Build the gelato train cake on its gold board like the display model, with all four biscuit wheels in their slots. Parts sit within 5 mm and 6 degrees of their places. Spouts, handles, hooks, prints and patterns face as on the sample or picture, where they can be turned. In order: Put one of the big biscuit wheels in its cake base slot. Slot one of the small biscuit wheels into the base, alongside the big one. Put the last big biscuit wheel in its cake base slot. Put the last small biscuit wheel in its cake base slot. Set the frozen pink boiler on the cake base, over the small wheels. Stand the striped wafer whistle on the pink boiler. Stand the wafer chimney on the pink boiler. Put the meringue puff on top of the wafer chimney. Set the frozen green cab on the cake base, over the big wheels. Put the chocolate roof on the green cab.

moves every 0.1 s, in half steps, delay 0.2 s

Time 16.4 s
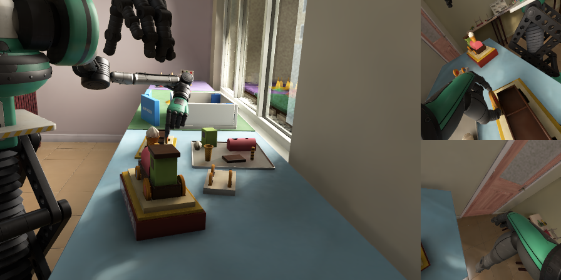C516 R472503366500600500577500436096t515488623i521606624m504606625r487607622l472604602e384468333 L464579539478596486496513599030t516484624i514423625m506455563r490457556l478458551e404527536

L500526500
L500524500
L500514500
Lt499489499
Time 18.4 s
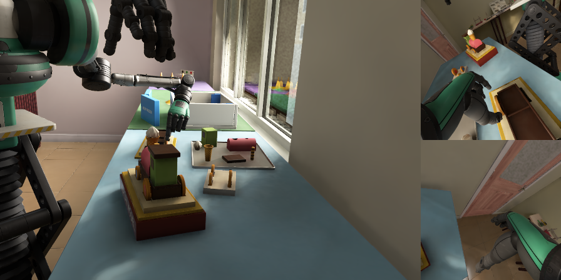C516 R472502366500600500577500436096t515488623i521606624m504606625r487607622l472604602e384468333 L466577536477597488497512599041t515492625i515415625m506457573r490459563l478460557e405527536

L557488421504504501500r500500502l501500501e534502501
L557492416504506501500
L557496416504506499500l500500501
L559498416506504498500l500501501
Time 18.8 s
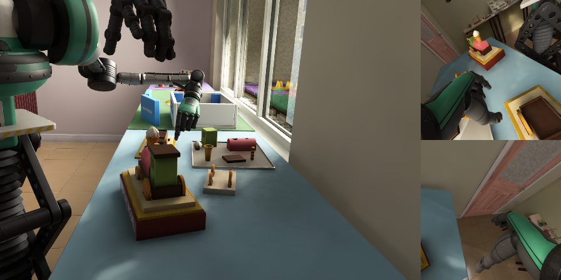C516 R472503366500600500577500436096t515488623i521606624m504606625r487607622l472604602e384468333 L479574518477597493501508600041t515492625i515415625m506456574r490459566l479460559e411528536

L559500416506504498500r500501500
L557500416504504499500
L558502418504504499500e565492492
L558504418504504499500e568486489
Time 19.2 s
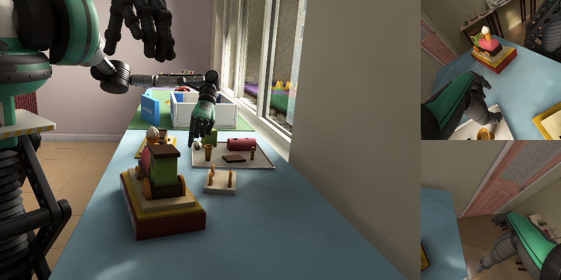C516 R472503366500600500577500436096t515488623i521606624m504606625r487607622l472604602e384468333 L491575500477597498505504600041t515492625i515415625m506456574r490460566l479461560e424529534

L555508421503504497500e567488485
L549512430503504497500
L535520449503504497500
L523520469
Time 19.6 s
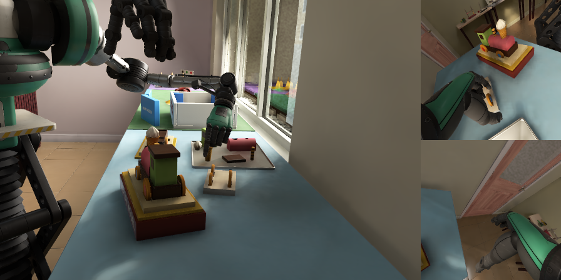C516 R472503366500600500577500436096t515488623i521606624m504606625r487607622l472604602e384468333 L501577485477597502508500600041t515492625i515415625m506456574r490460566l479461560e439526531

L512516485
L503504497500500500500
L500500500
L500500500
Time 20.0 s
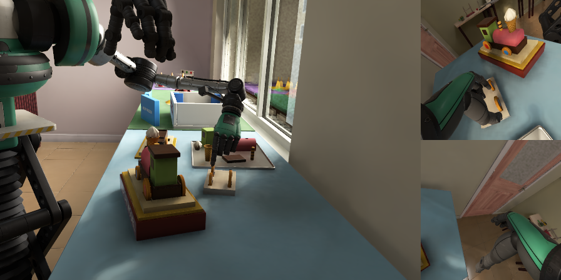C516 R472502366500600500577500436096t515488623i521606624m504606625r487607622l472604602e384468333 L505579481478597503509499600041t515492625i515415625m506456574r490460566l479461560e443525529

hold
Lt500499500i500503500
Lt500497500i500504500
hold
Lt500497500
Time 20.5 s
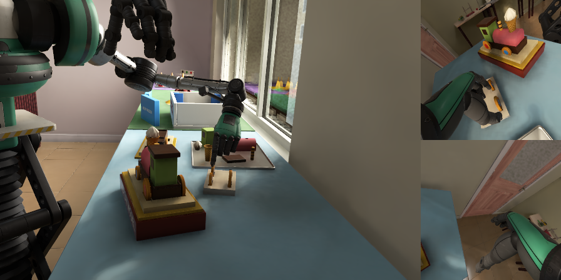C516 R472503366500600500577500436096t515488623i521606624m504606625r487607622l472604602e384468333 L505580481478597503509499600038t515491625i515418625m506456574r490460566l479461560e443525529

Lt500501500
Lt501496500i501506500m500500499r500500499l500500499
Lt500499500i501500500m500500501r500499500l501500500
Lt500498500i500502500m500500501
L500500500i500497500m500500501r500500501l500500501
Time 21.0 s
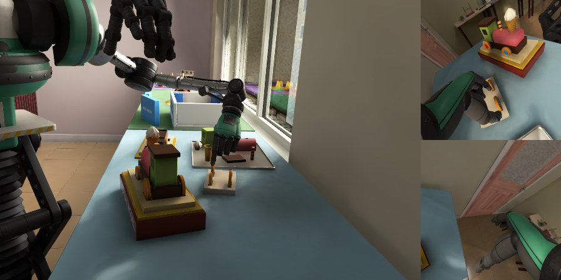C516 R472503366500600500577500436096t515488623i521606624m504606625r487607622l472604602e384468333 L505580481478597503509499600033t515488625i515422625m506456574r490460566l479461559e443525529

L500510500499500498500
L500520500499502498500
L500526500
L499528498
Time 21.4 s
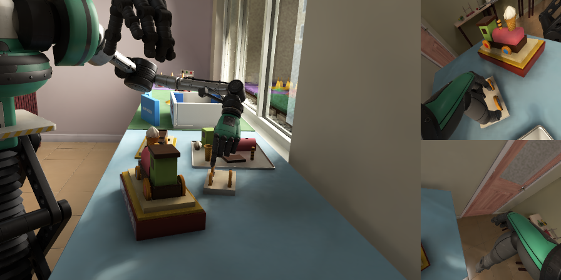C516 R472503366500600500577500436096t515488623i521606624m504606625r487607622l472604602e384468333 L505583481479598503510500599034t515487625i515420625m506456575r490460567l478461560e443526529

L500528500
L500524500
L500514500
hold
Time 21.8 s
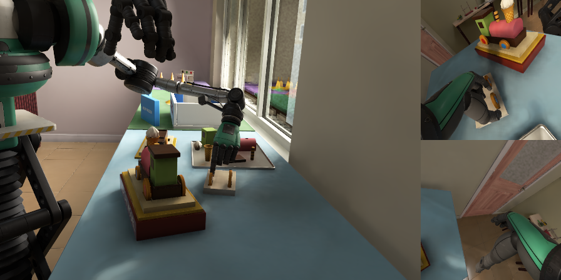C516 R472503366500600500577500436096t515488623i521606624m504606625r487607622l472604602e384468333 L505588481478598503510499599034t515487625i515420625m506456575r490460567l478461560e444528527

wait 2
Lt500494500i500506500
Lt500489500i500511500
Lt500492500i500508500
Lt500495499i500504499m500500499r500500499l501500499
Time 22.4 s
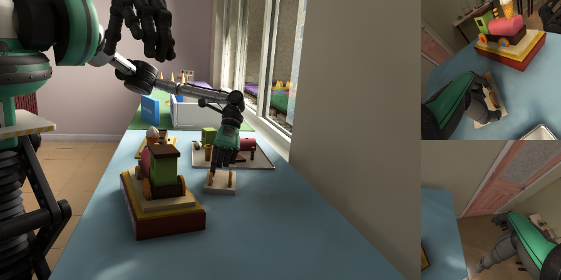C516 R472503366500600500577500436096t515488623i521606624m504606625r487607622l472604602e384468333 L505589481479598503510499599030t515485625i515422625m506456575r490460567l478461560e444528527

Lt501492498i501508498m500500497r500500497l501500497
hold
L500490500i501508499m500500497r500500497l501500497
L500474500m500500497r500500497l501499497
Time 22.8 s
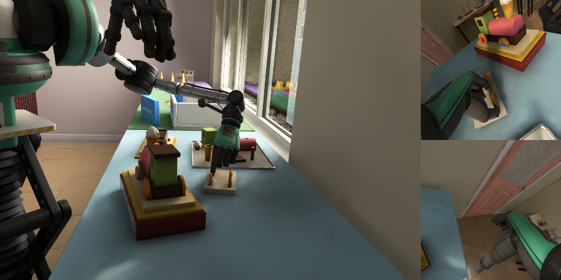C516 R472503366500600500577500436096t515488623i521606624m504606625r487607622l472604602e384468333 L505589481479598503510499599023t515479624i515427625m506456572r490460564l479461558e444528527

L494458508m500500497r500500497
L485446524500498500500m500500497r500500497l500500498
L476444547500496500500t500492499m500500497r500500497l500500498
L464452568500496500500e451494524
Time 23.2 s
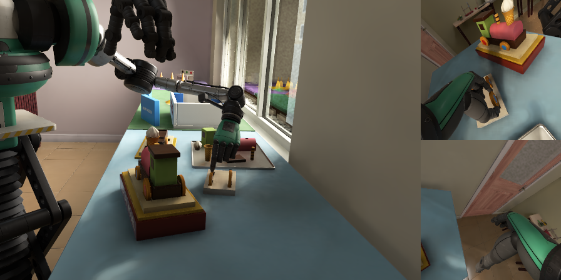C516 R472503366500600500577500436096t515488623i521606624m504606625r487607622l472604602e384468333 L504580483479598503510499600023t515479624i515427625m506456569r490460561l479460555e441526530

L457464583500496500500m500500497r500499497l500499498e447496523
L455476590501496502500
L454486592501496502500m500500497
L455490594m500499498r499499499l500499499
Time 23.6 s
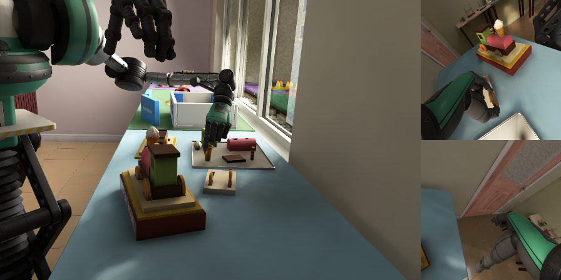C516 R472503366500600500577500436096t515488623i521606624m504606625r487607622l472604602e384468333 L495572500480598501506500600022t515479624i515427625m506456565r491459558l479460552e429526534

L453494595501496502500
L452498593501496502500e457492511
L452500593501496502500m500499499r500499499l500499499e462486511
L453502595
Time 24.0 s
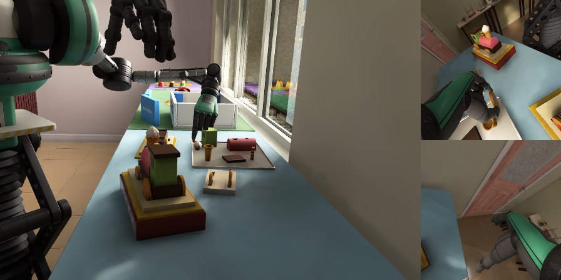C516 R472503366500600500577500436096t515488623i521606624m504606625r487607622l472604602e384468333 L487570518479598501503500600023t515479624i515427625m506455563r490459557l479459551e418526537

L453502595501496502500
L454504592
L454506592500496500500
L452508593
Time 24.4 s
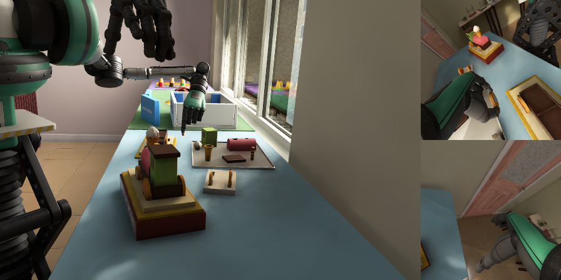C516 R472503366500600500577500436096t515488623i521606624m504606625r487607622l472604602e384468333 L476570541479598499500501600023t515479624i515427625m506454563r490458556l478458551e412524538

L455508590503496501500
L460510584
L467516569500498500500
L475520549500498500500
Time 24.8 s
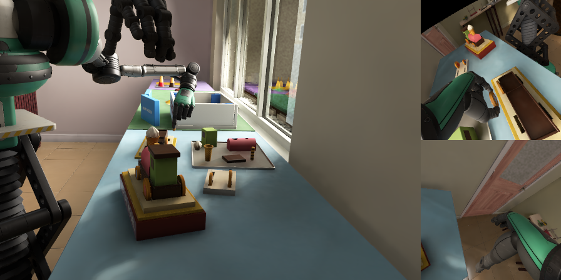C516 R472503366500600500577500436096t515488623i521606624m504606625r487607622l472604602e384468333 L467572558479598499497500600023t515479624i515427625m506454563r490458556l478458551e412520540

L485518529
L494510513
hold
hold
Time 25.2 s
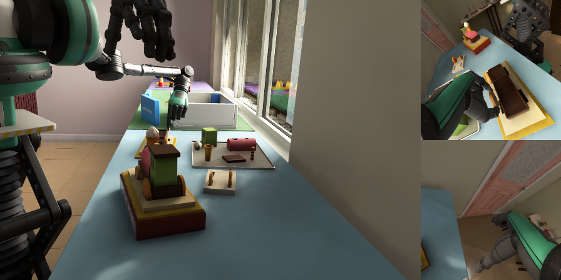C516 R472503366500600500577500436096t515488623i521606624m504606625r487607622l472604602e384468333 L462575567479598498496501600023t515479624i515427625m506454563r490458556l478458551e414519540

L502512499503500501500
L503528501
L503530501
L502528499
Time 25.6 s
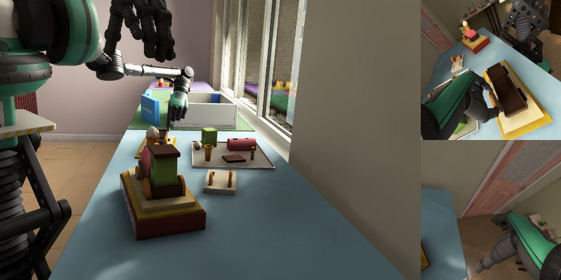C516 R472503366500600500577500436096t515488623i521606624m504606625r487607622l472604602e384468333 L463578568478598500496500600023t515479624i515427625m506454563r490458556l478458551e415520540

L500526500
L500524500
L500524500
L500522500
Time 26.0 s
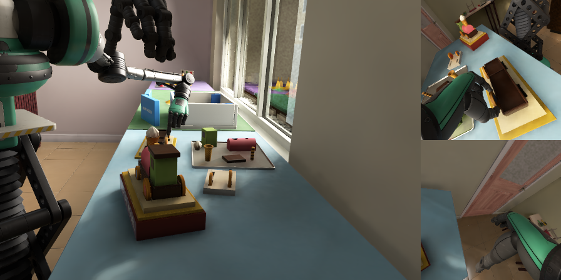C516 R472503366500600500577500436096t515488623i521606624m504606625r487607622l472604602e384468333 L463584568478598499496500600023t515479624i515427625m506454563r490458556l478458551e417521539

L500514500
hold
hold
hold
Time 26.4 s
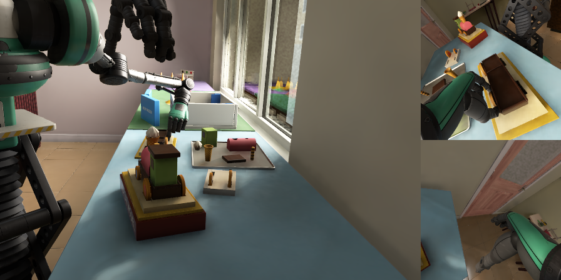C516 R472503366500600500577500436096t515488623i521606624m504606625r487607622l472604602e384468333 L463588568478598499496500600023t515479624i515427625m506454563r490458556l478458551e418522539

L500498500t501494499i500506499r500499500
L502498499t500498500i500502500
L502498499t500501500i500499500r500501500
Lt500501500r500501500
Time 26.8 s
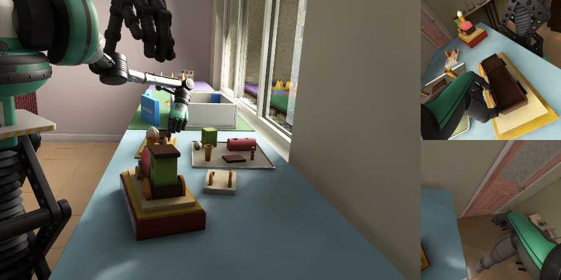C516 R472503366500600500577500436096t515488623i521606624m504606625r487607622l472604602e384468333 L463587568478598500496499600023t515479624i515427625m506454563r490458556l478458551e418522539

Lt500502500i500498500
Lt500502500i500498500
Lt500506500i500494500m500501502r500500501l500501501
L500496500t500511500i500489500m500502506r500502503l501503503e499492504
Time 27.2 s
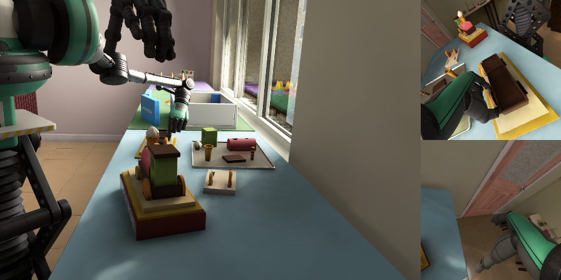C516 R472503366500600500577500436096t515488623i521606624m504606625r487607622l472604602e384468333 L463587568478598500496500600027t515482624i515425625m506454563r490458556l478458551e418522539

L500484500m500502507r500501506l500501504
L500470500m500501507r500501504l500501503
L501456491502500499500m500500506r500500503l500501506
L509450478501502497500r500500502
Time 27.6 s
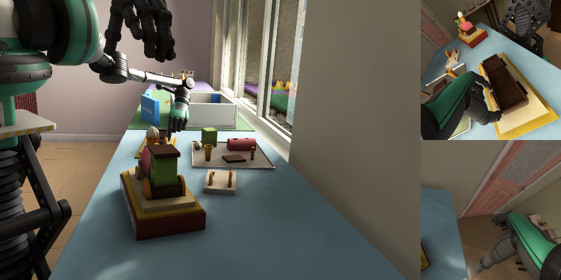C516 R472503366500600500577500436096t515488623i521606624m504606625r487607622l472604602e384468333 L463585568479598500496499600040t515491624i515415625m506457569r490460560l478460554e417520539

L521456452498502494500r500500502
L534464429497502491500m500500501r500500502
L542474415499504490500r500500502
L545484410499504490500r500500502
